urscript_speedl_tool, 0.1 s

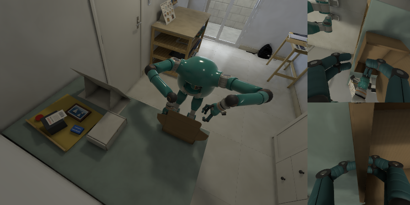R 159 926 604, -6 97 -24, 90 -5 -44, 4, tips 0 -10 129, 12 11 130, -12 11 130. L 407 806 601, -38 91 18, -28 7 -96, 30, tips 0 24 129, 12 -23 131, -12 -23 131. Base. Camera 1794, 5 75 66, 100 -7 0

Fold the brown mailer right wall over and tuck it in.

speedl(in_tool([-0.123, 0.100, 0.043, 0.00, 0.00, 0.00]), a=5) # right
rq_move(255) # right
set_thumb([0.000, 0.000, 0.000]) # right
set_index([0.000, 0.000, 0.000]) # right
set_middle([0.000, 0.000, 0.000]) # right
speedl(in_tool([0.000, 0.000, 0.000, 0.00, 0.00, 0.00]), a=5) # left
rq_move(194) # left
set_thumb([0.000, 0.000, 0.000]) # left
set_index([0.000, 0.000, 0.000]) # left
set_middle([0.000, 0.000, 0.000]) # left
set_base([0.000, 0.000, 0.00])
